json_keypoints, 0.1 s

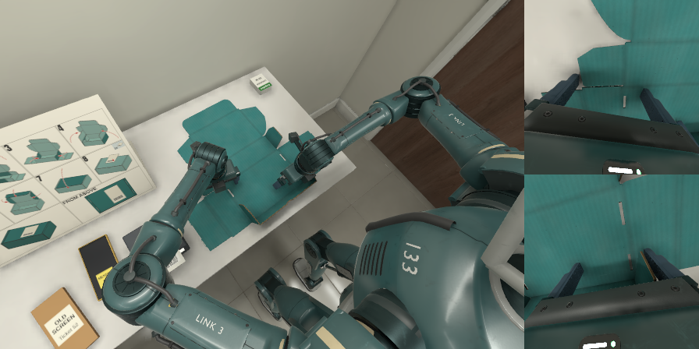R 388 -68 16, 17 0 -98, 4 -100 0, 109. L 486 148 14, 0 -4 -100, -22 -98 4, 110. Base. Camera 239 274 750, 25 -33 -91, -59 -80 13
{"right": {"points": [367.1, -68.4, 134.4, 385.6, -3.3, 16.1, 390.4, -132.3, 16.4]}, "left": {"points": [486.0, 152.7, 134.3, 472.1, 85.0, 16.7, 500.1, 211.5, 12.0]}, "base": [0.0, 0.0, 0.000]}

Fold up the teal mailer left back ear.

{"right": {"points": [367.8, -67.3, 125.6, 385.6, -4.6, 5.7, 390.7, -134.3, 9.0]}, "left": {"points": [487.7, 152.0, 130.8, 473.3, 84.0, 13.3, 502.0, 210.7, 8.4]}}
